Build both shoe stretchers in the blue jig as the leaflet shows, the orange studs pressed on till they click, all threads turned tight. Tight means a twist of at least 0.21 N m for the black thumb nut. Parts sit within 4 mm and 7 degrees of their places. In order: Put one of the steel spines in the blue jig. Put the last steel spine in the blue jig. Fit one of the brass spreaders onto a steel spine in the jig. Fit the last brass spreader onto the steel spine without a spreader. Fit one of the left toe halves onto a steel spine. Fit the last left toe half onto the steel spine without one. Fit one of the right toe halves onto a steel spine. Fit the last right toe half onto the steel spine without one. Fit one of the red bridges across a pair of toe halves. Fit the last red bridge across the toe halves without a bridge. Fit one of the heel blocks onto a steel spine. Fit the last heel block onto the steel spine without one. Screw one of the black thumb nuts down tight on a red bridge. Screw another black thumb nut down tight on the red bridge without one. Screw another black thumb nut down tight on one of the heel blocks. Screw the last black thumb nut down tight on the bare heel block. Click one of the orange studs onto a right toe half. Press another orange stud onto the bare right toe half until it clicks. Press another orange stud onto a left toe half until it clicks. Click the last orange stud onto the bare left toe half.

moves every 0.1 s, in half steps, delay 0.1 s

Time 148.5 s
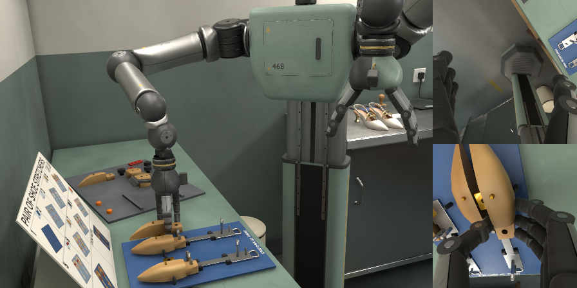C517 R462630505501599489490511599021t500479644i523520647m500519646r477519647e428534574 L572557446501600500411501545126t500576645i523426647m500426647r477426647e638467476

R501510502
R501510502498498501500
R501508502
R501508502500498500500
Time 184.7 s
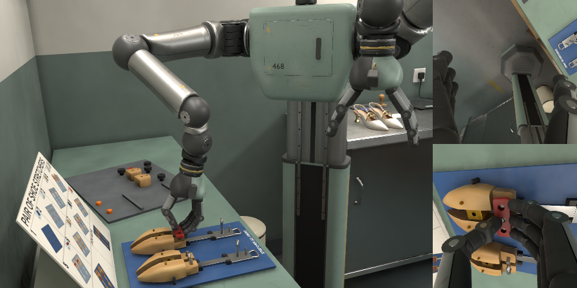C517 R470630501476597493592525530008t500487643i523513646m500513646r477513646e440520545 L572557446501600500411501545126t500576645i523426647m500426647r477426647e638467476

R499496503499502491500
R499500503500500493500
hold
R499502503
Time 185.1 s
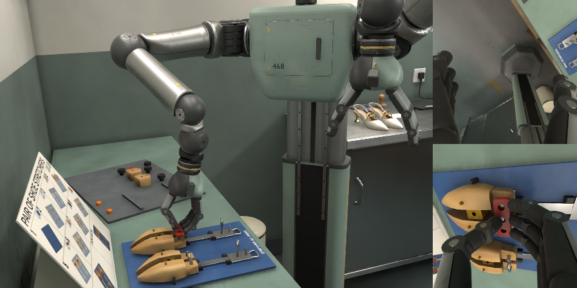C517 R470630501480598493593521529008t500487643i523513646m500513646r477513646e438520547 L572557446501600500411501545126t500576645i523426647m500426647r477426647e638467476

R499502503
R501502502
R501502502
R499502503
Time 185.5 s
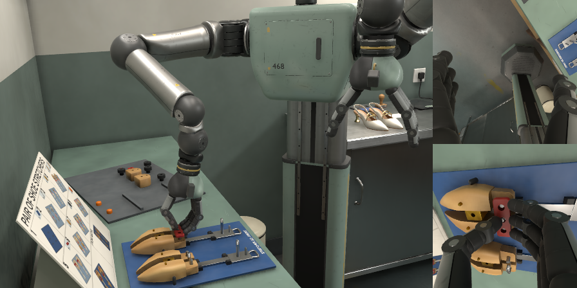C517 R470630501480598493593521529008t500487643i523513646m500513646r477513646e438520547 L572557446501600500411501545126t500576645i523426647m500426647r477426647e638467476

R499504503
hold
hold
R502502503
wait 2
